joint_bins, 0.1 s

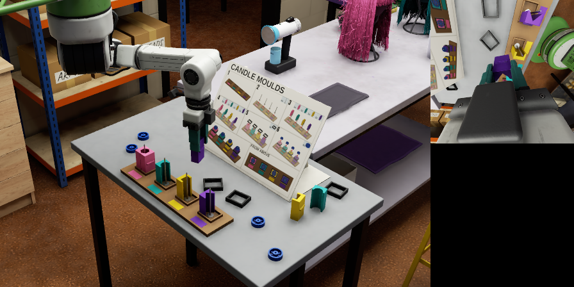R joints -58 65 99 128 -64 -98 -2, 623 -57 1036, 0 0 -100, -93 -38 0, 37. Torso joints 592. Base. Camera -291 -1131 1944, 57 62 -54, 74 -67 0

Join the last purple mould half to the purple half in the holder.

148 129 126 130 128 125 121 75 129 128 128 128
